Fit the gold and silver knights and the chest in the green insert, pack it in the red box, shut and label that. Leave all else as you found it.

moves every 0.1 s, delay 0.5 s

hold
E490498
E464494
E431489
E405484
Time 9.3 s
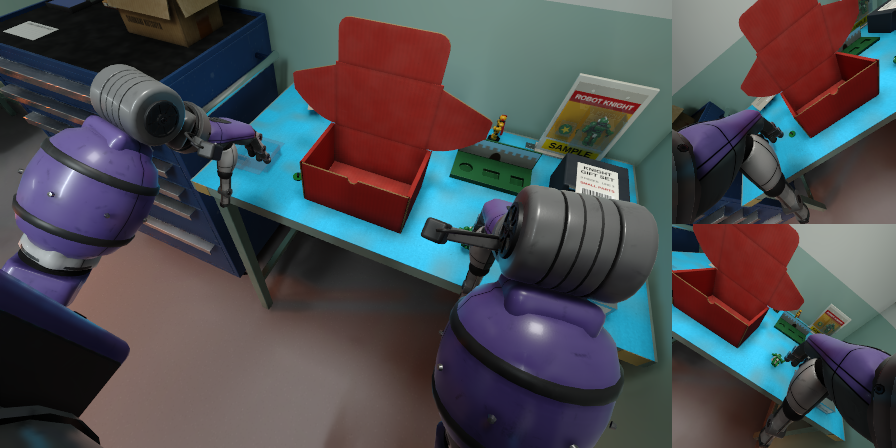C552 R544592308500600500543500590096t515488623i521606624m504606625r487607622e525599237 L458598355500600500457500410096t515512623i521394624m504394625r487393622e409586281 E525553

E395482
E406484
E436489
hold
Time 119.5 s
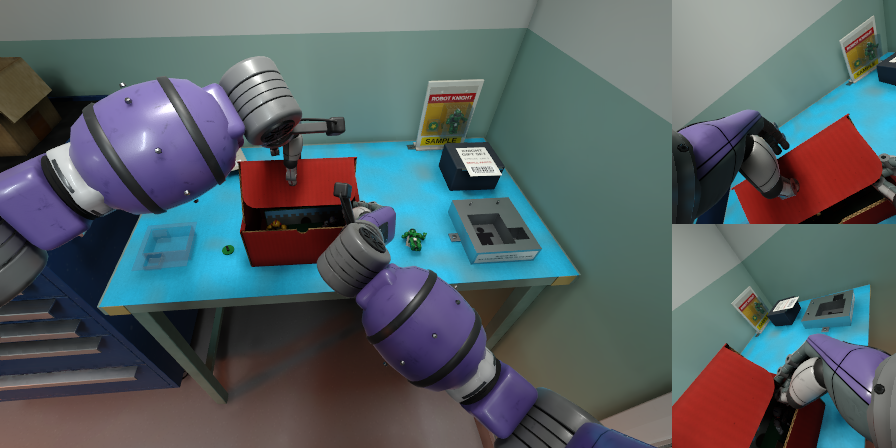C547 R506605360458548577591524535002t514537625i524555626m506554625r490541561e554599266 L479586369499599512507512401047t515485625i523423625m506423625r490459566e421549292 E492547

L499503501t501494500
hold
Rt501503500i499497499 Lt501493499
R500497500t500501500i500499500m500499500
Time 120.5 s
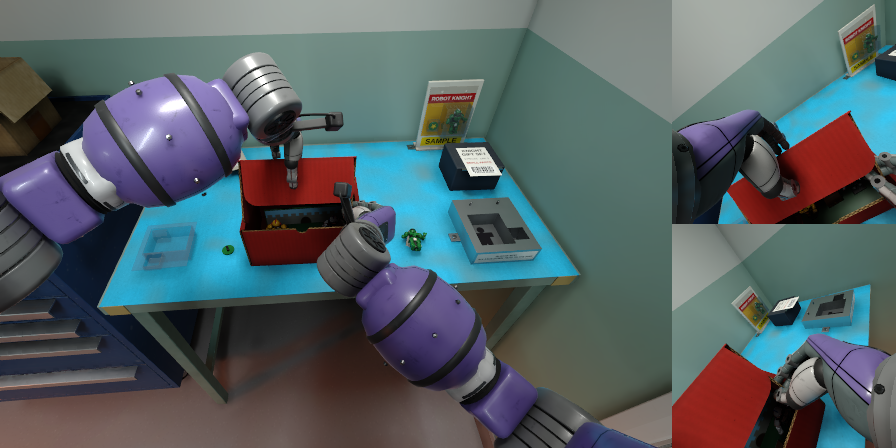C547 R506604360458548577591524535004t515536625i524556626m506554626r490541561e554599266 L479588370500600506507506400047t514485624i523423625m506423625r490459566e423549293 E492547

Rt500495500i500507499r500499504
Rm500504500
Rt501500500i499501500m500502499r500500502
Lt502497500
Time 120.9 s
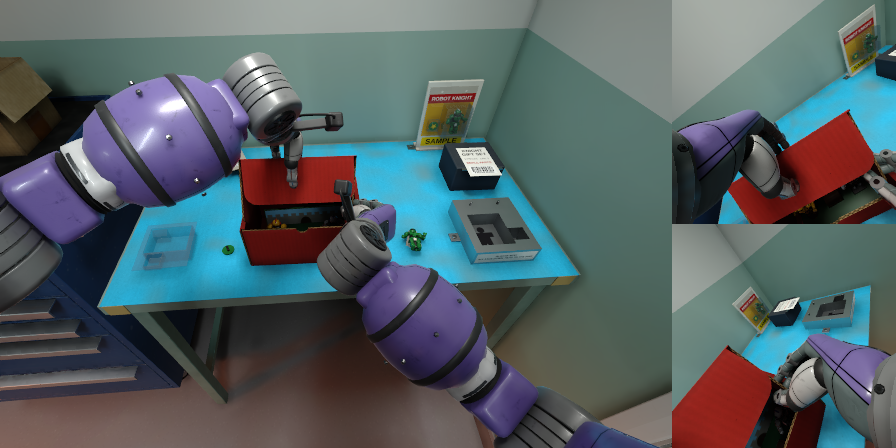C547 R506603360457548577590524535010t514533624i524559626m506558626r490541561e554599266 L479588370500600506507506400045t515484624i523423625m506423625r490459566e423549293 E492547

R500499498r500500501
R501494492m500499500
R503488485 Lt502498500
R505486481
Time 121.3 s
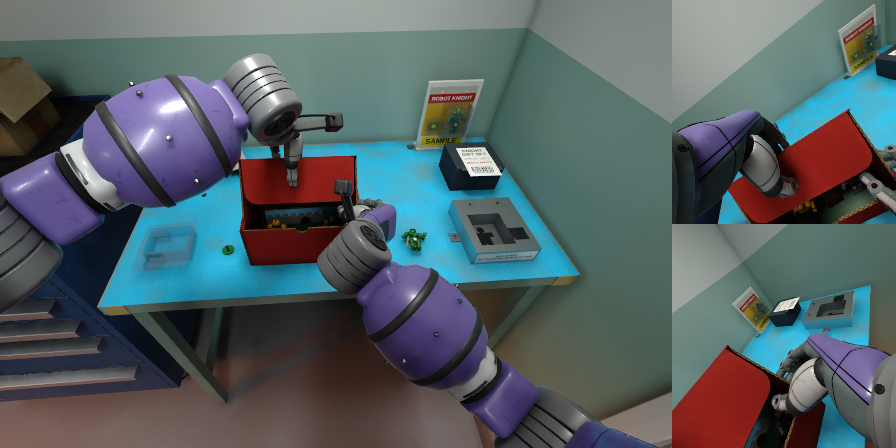C547 R506603360457548577590524535024t514527624i524567625m507567626r490540565e554599266 L479588370500600506507506400044t515482624i523423625m506423625r490459566e423549293 E492547

R510486481500500499500t500497500i500503500m500502500 L500503499502500500500
R519487486499499496500e519498496 L501506495507500501500t502499500
R529489496498497492500e528493502 L501510491512500501500
R538494511497495488500e533488508 L501512490514500501500
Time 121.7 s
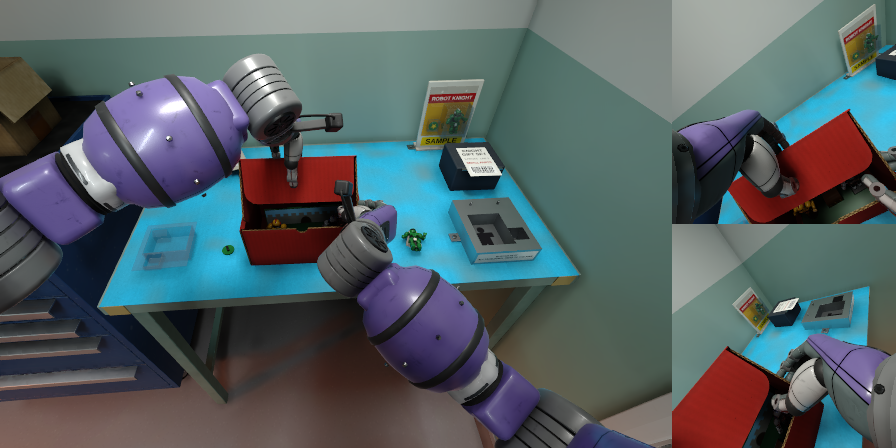C547 R506602358457548576590524535024t515527624i523567625m507567625r490540566e555600264 L479588370500600506507506400044t515482624i523423625m506423625r490459566e423549293 E492547

R544498522496494485500e536484512 L501514490514500501500e488514490
R545499526496493484500e536481512 L501514491513500501500t501499500
R545499526496493483500e535479511 L501514492513500501500t500499501i501500500r500501500
R545499526496493483500e533477510 L501514492513500501500
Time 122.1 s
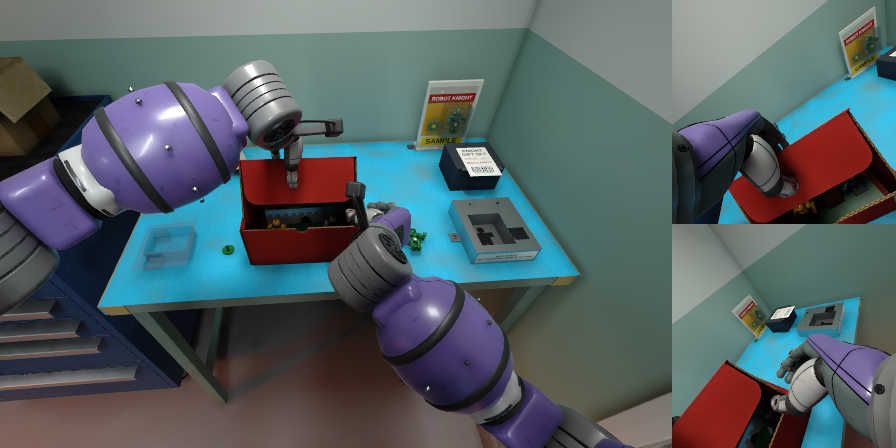C547 R512596351458551576591521536029t515525624i523569625m507569625r490540566e562599262 L479589369499599513507513401045t516483624i523423625m506423625r490459566e420552291 E492547

R545500526496493483500e530476508 L501514492513500501500
R546499526496493483500e528476508 L501514493511500501500
R545500525496493483500e525476507 L501512495
R545500525496493483500e521477507 L500506497495500499500t500498499i499500500r500499500
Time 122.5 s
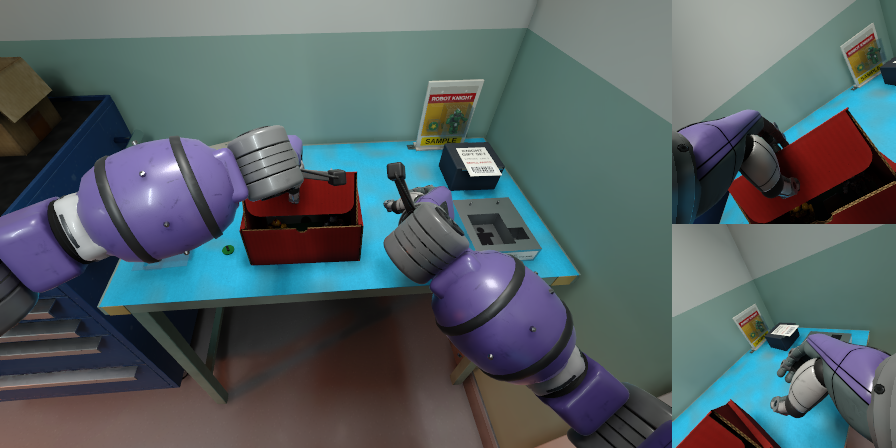C547 R531595359464564569590503544030t515524624i523570625m507569625r490540566e578591267 L479594365498595532506533406046t516483624i523423625m506423625r490459566e416558287 E492547

R544500526496493483500e518478507 L500500499486500498500
R540503524496493483500e514481506 L500500499482500499500
R536504521498493483500e510485505 L500501499481500499500m500501500
R527507517500493483500e506490502 L500500500481500498500t500494500i500503500m500503500r500500499
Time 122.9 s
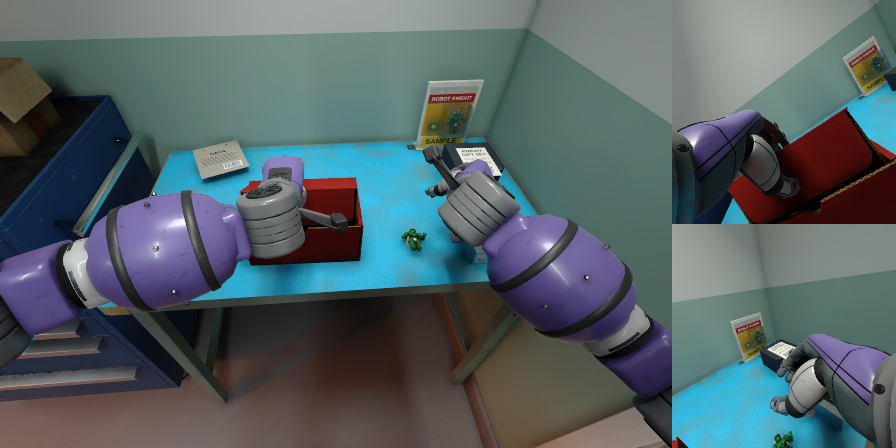C547 R551595370476576561583483554030t515524624i523570625m507569625r490540566e590581270 L479599362497588547506548412047t515484625i524422625m506422625r490460566e415564283 E492547

R519511513501492484500 L500502500481500498500t500501500i500501500m500502500r500501500
R514513511502492484500 L500504499482500499500
R511515509503492483500 L501507498483500499500m500503500r500500501
R508515508504491484500 L501509498485500498500m500504500
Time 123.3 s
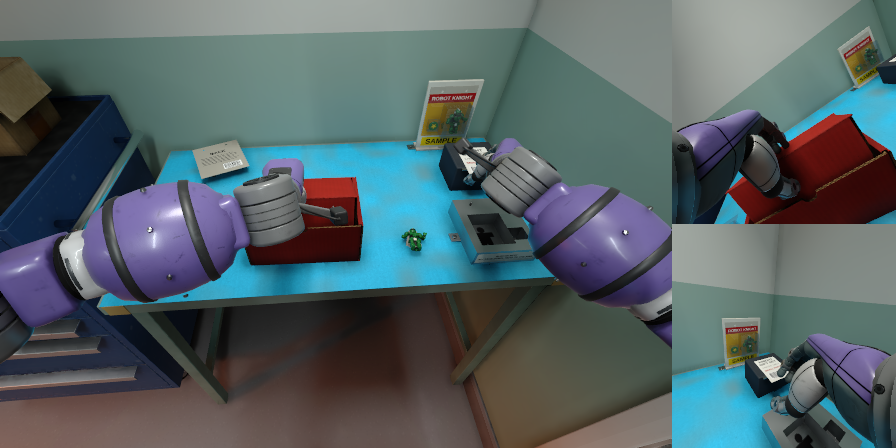C547 R570596380490584554570467564030t515524624i523570625m507569625r490540566e596572273 L479599361498596529506530405047t515483624i523422625m506421625r490459566e416559286 E492547

R507516507504491484500 L500511498487500498500
R507516506504491484500 L500510499492500499500m500504500
R507517506503491484500 L500508499
R507516507504492484500 L500507499499500500500m500501500
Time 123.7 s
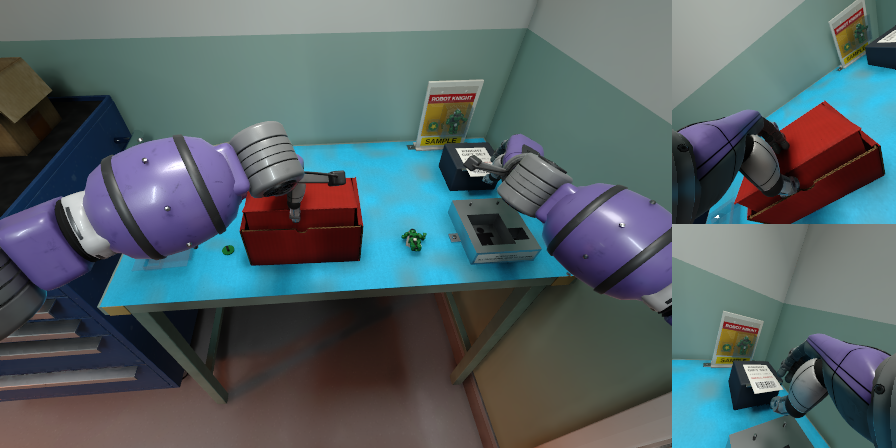C547 R579601385505584555552451570030t515524624i523570625m507569625r490540566e597572273 L479601360499600503507503400046t515483624i523423625m506420625r490460566e420555290 E492547

R507515507504492484500 L500507500m500498500
R507516507504491484500 L500505500499500500500
R506515506503492486500e493505503
R504509504502496492500 Li501500500
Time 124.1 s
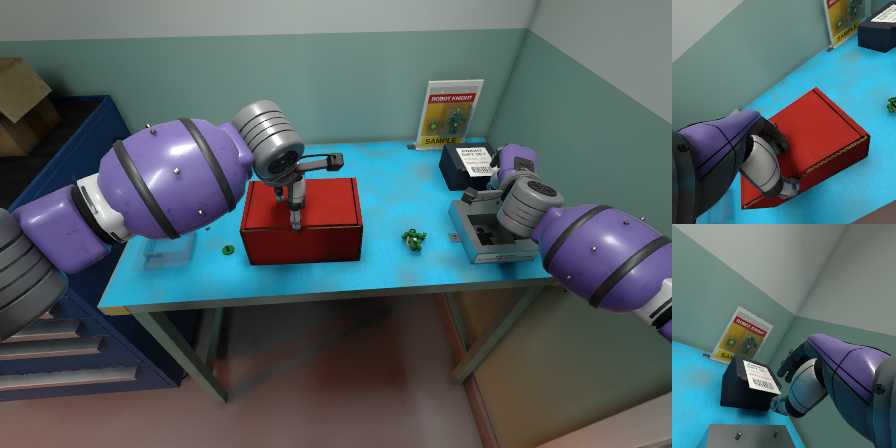C547 R583608389517578561527437573030t515524624i523570625m507569625r490540566e596574272 L480605359501599487507487401045t515484624i523422625m506424625r490460566e423555291 E492547

R501502502 Lm500499500
R500500500500500500500
R500500500 Li501500501m500498500
hold
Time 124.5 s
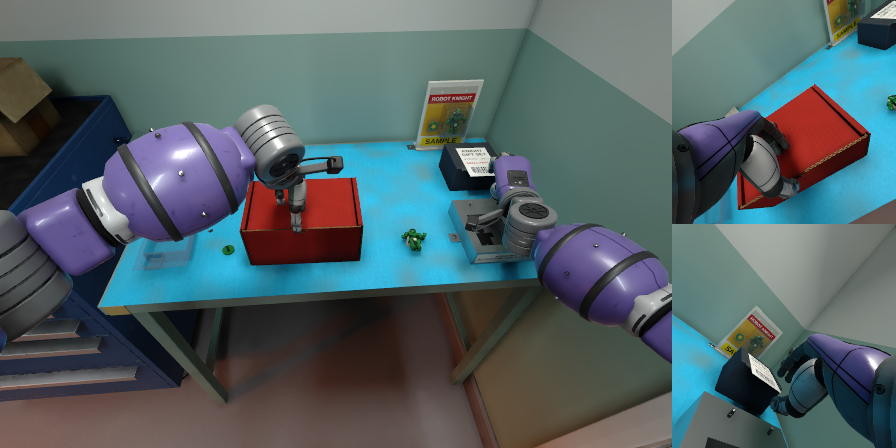C547 R587614392526569567502430571030t515524624i523570625m507569625r490540566e592577273 L480606359502599487507487401045t515484624i523423625m506424625r490460566e423556291 E492547

R499500503t500501500i500499500 L500502499t500496500i500503500m500503500
R499502510m500499500 L500496499t500495500i500505500
R498503516500501500500 L500489500m500505500
R498502518 L500482501t500496500i500505500m500504500
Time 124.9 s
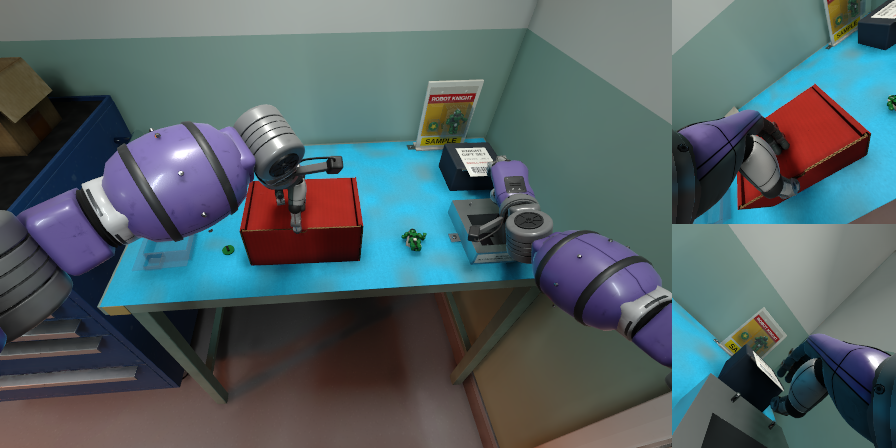C547 R587616393528567568497429571030t515524624i523570625m507569625r490540566e592577273 L480606359502599487507487401046t515484624i524423625m506423625r490460566e423556291 E492547

R498502517 L500482501501500500500t500496500i500504500m500504500
R498503517500501500500 L500483501t500498500i500501500m500501500
R498503515 L500486500t500501500
R499502509 L500491500t500499500i500501500m500501500
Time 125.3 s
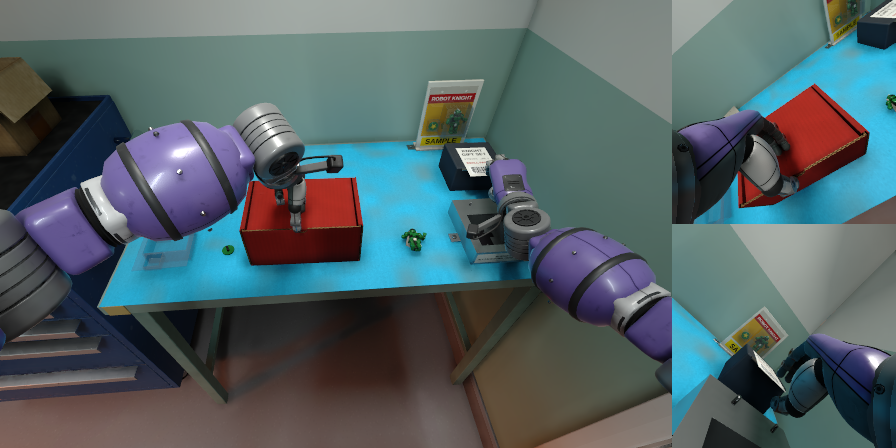C547 R587616396528567568498429571028t515525624i523569625m507568625r490540566e588578276 L480604358502599486507486401038t515480624i524427625m506426625r490460566e423555291 E492547

Lt500493499i500504499m500504499r500500498
R500500500 Lt499500500i500501500m500500501r500500499
Rt500504500i500496500m500497500 Lt500501500m500500501r500500501
Rt500505500i500495500m500496500 Lt500502501r500500501
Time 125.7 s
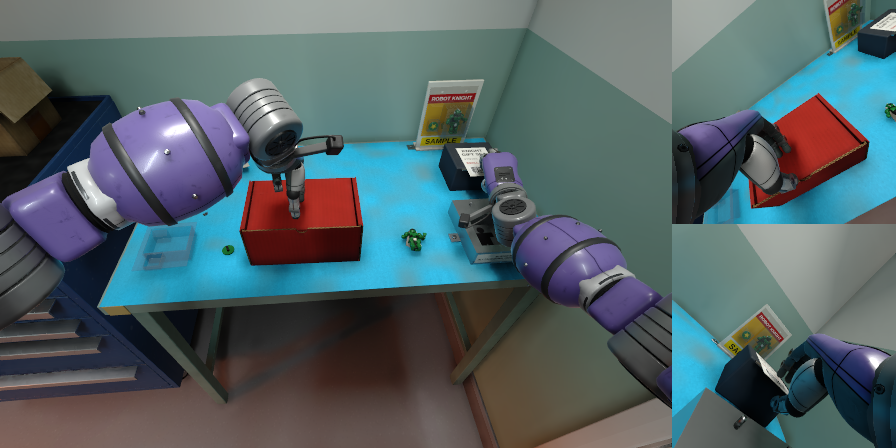C547 R586617404529567568499429571028t515525624i523569625m507568625r490540566e580577284 L480596359502599487507487401033t515477624i524430625m506429625r490460566e422552292 E492547

Rt500505500i500495500m500496500
R500500500t500505500i500495500m500496500
Rt500504500i500495500m500496500
Rt500505500i500495500m500496500
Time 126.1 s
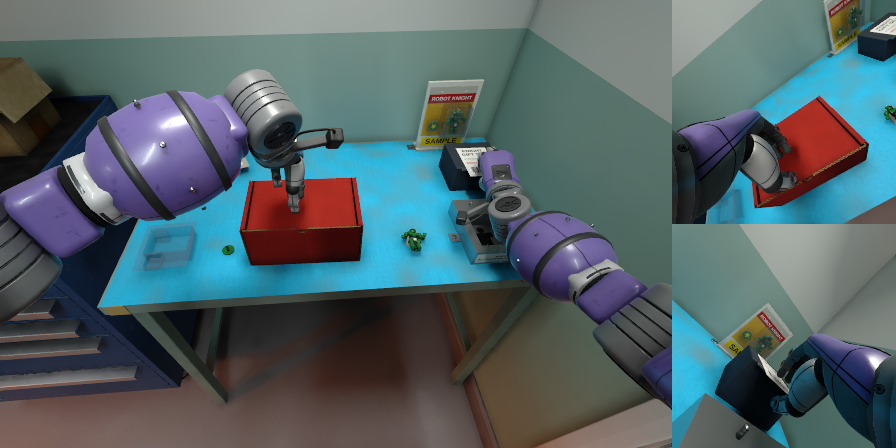C547 R586618404529567568499429571027t515526624i523568625m507567625r490540566e579577284 L479596359502599487507487401030t515475624i524431625m506430626r490460565e422551292 E492547

Rt500505500m500496500
Rt500505500i500500499m500496501
Rt500505499m500496500
Rt500506499m500495500
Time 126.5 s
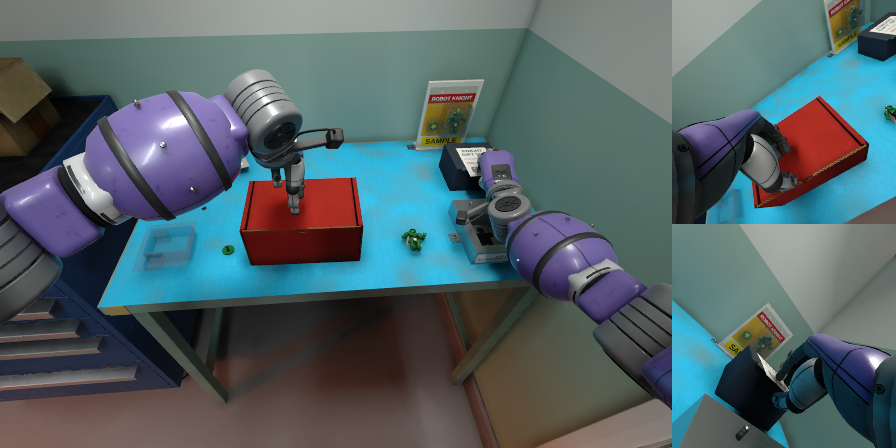C547 R586618404529567568499429571014t515532625i523562626m506562625r490540566e580577284 L480596359502599487507487401030t515476625i524431625m506430626r490460566e422551292 E492547

Rt500505499i500498500m500498499
Rt501508497i500496499m499496498r500500498
Rr500500497
hold
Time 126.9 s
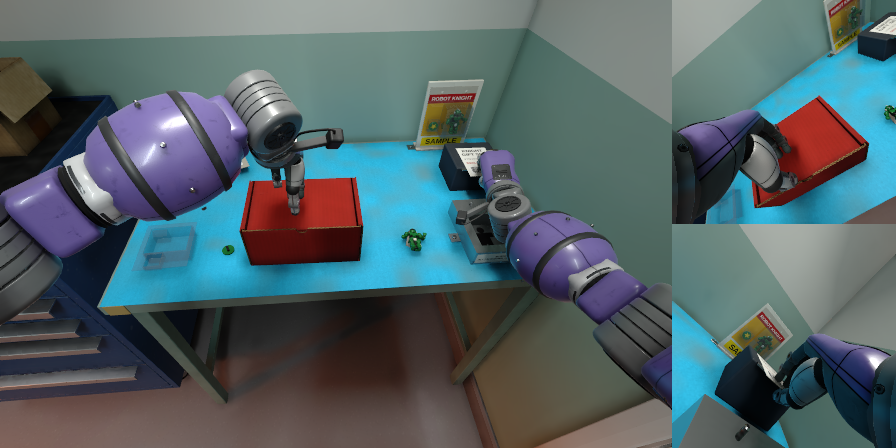C547 R586618404529567568499429571009t515535625i524561625m507558626r490540566e580577284 L480596359502599487507487401030t515475625i524431625m506430626r490460566e422551292 E492547

Rr500501497
Rt501506498i499496499m500496498
Rt501507498m500495498r500501498
R500500501t501508498i499495499r500501498 L498500503500502500500t500494499i500504500m500505499e497496500
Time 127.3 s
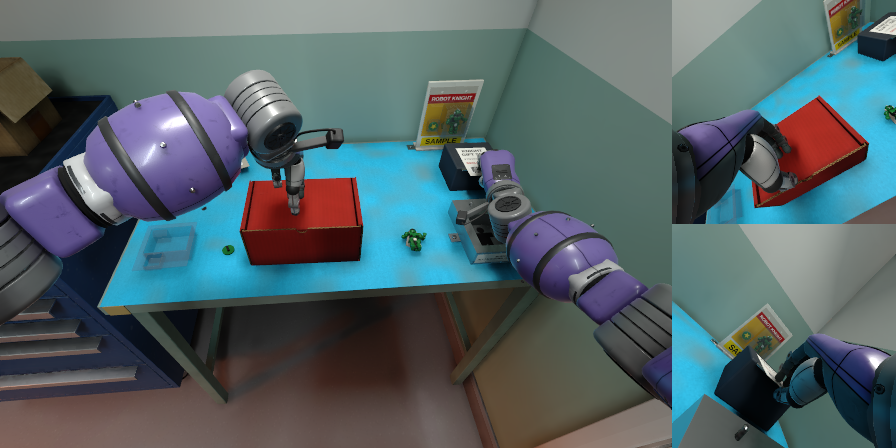C547 R586617404529567568499429570005t515538624i524560625m506558626r490540564e580577284 L480596359502599487507487401030t515475625i524431625m506430626r490460566e422552292 E492547

R500492502t501509497m500494497r500501497 L490499509502508499500t500493499i500505500m500506499
R500483503t501510497i499494498 L482498514503513499500t500494500i500505500m500506500
R500476504m500495498r500501497 L478498516503515499500t500496500i500505500m500505500
R500470504t501503499i500498499m500497499 L479498516503516499500t500497500i500505500m500505500
R499461507r500501498 L479498516503516499500t500496500i500505500m500505500
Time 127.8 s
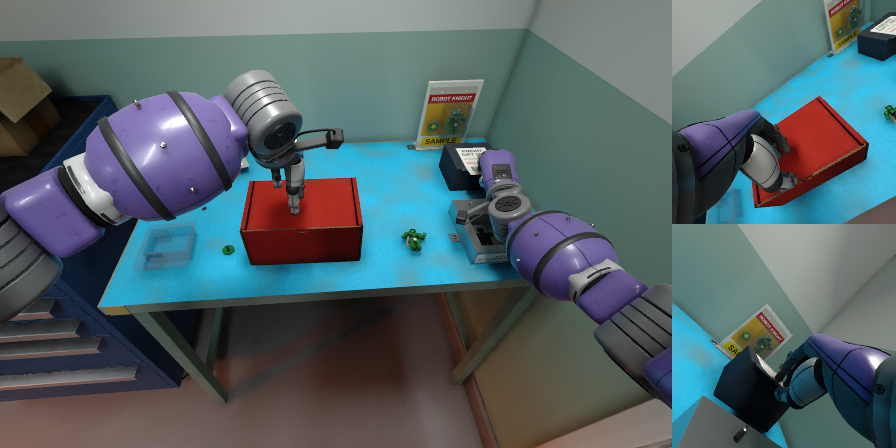C547 R586617404529567568499429570004t515540623i524559625m506558625r490541561e580577284 L480596359502599487506487401030t515475625i524431625m506430626r490460566e422551292 E492547

R496456508e515478507 L479497516504516499500t500496500i500505500m500505500
R485458504501500500500t500503499e513481505 L479498517504516499500t500496500i500505500m500505500
R474467498502500500500e507491502 L478498517503516499500t500496500i500505500m500505500
R465483491503500500500e500503498 L479498516503516499500t500496500i500506500m500505500
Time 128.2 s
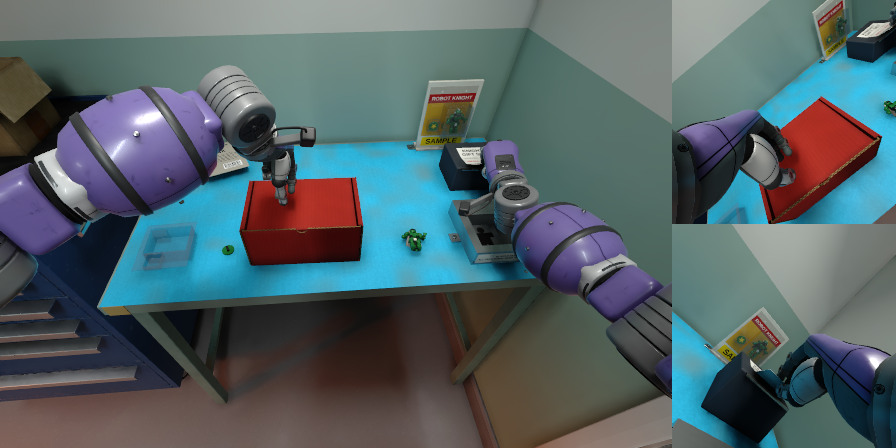C547 R586609405529567568499429571000t515544622i523556624m506555624r490543557e584574284 L472595365501600490487491401016t515468624i524437625m506438625r490460566e416550290 E492547

R461492488504500501500e495509497 L479498516504516499500t500496500i500506500m500505500
R459498486504500501500t500505499i499498500m500497499 L479499516504516499500t500495500
R460498486504500500500t500503499 L481499514503514500500t500498499i499502499m500501499
R459499485504499500500 L490499508502508500500t500493498i499504498m500504498r500500499
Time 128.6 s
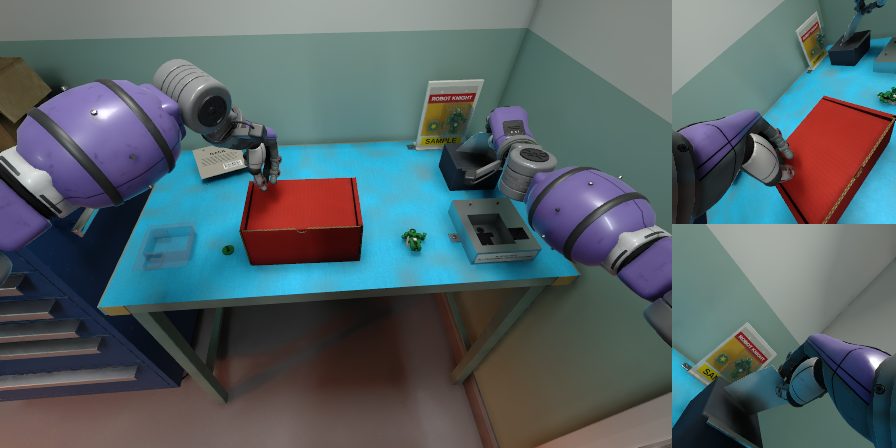C547 R582591407529567569499429570000t516543622i523557624m506555624r490543556e589567286 L463594372500600495464496407005t515464624i524443626m506444625r490460566e414549289 E492547

R458499485505499500500t500504499i500497499 Lt500490497i498505498m499505498r500500497
R460499486504500500500e484511501 Lt500495499i499502499m500503499
R460498486504500500500e483510502 Lr500500497
R460498486504500500500t500505498m499496499e481511501 Li500502499m500502499r500500497
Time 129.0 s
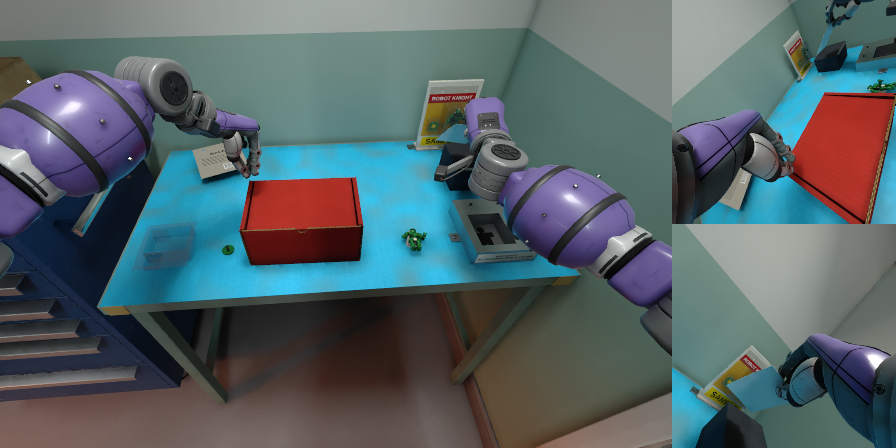C547 R565588402529563572499425566000t515544623i523557625m506555624r490543556e586572284 L454593379502600500443501418000t515460625i524449626m506449626r490460566e417547291 E492547

R459500485504500500500i500497499e479512501
R458499485504500500500e477511502 Lr500499498
R459499485504500500500
R460498486504500500500
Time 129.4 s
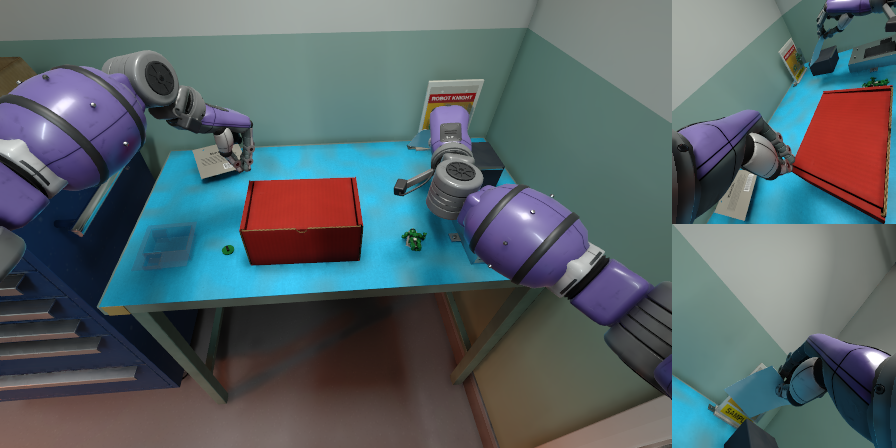C547 R547587396529558576499421561000t515543623i523556625m507555625r490543556e579577285 L453593381502600501439502420000t515458624i523449625m506450625r490460564e417547291 E492547

R460499486504499500500
R459499485504499500500
R460498486504500500500e473505502
R459499486504500500500e472503503
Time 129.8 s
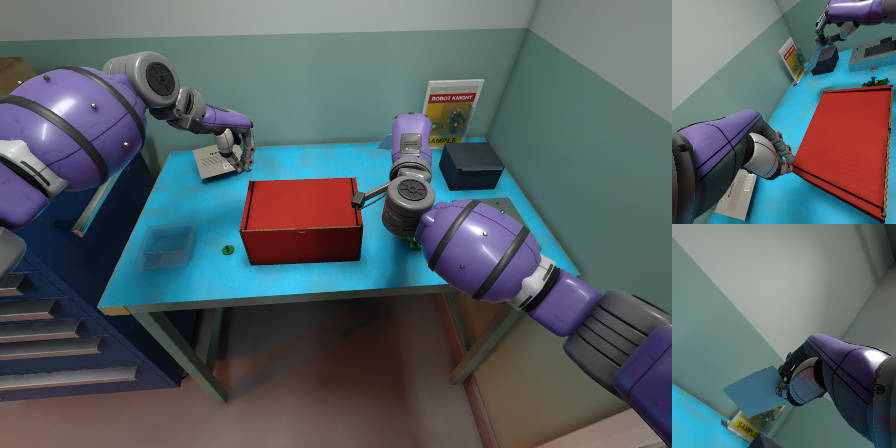C547 R529586390529553580499417556000t515543623i524556625m506554625r490543556e569582285 L453593381502600501439502420000t515458624i524449625m506450625r490459561e417547291 E492547

R459498486504500500500
R459499485503500500500
R459498485504500501500
R459499485504499500500
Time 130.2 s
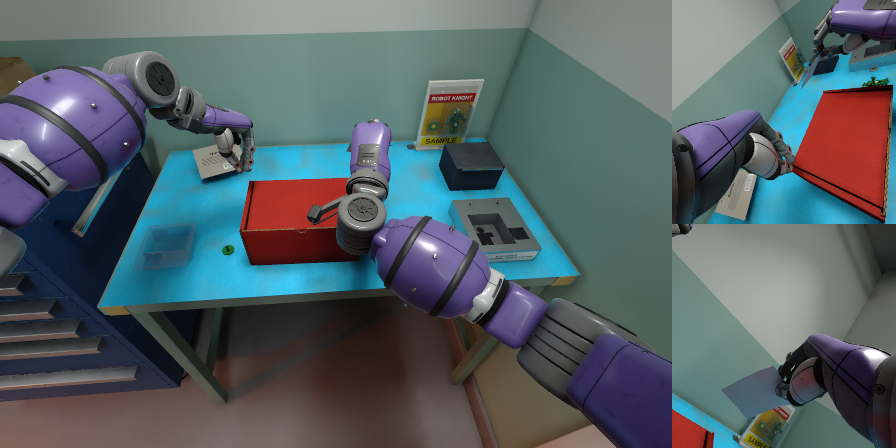C547 R511585384528549583498414551000t515543623i524556625m506554625r490543556e557586285 L453593381502600501439502420000t515458624i524449625m506450625r490459560e417547291 E492547

R465499487503499500500
R480499493502500500500
R494500498
hold
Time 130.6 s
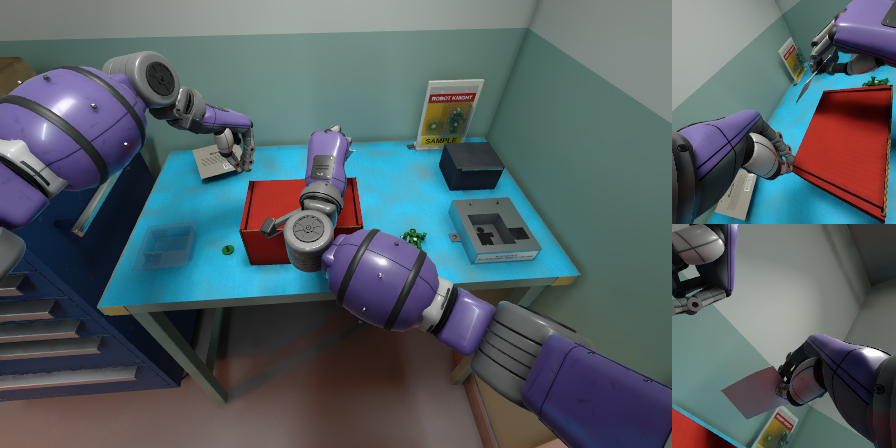C547 R493584378528544585499411546000t515543623i524556625m506554625r490543556e543588285 L453593381502600501439502420000t515458624i524449625m506450625r490459560e417547291 E492547

hold
hold
R500507498500500495500
R500514495500500491500e503501500
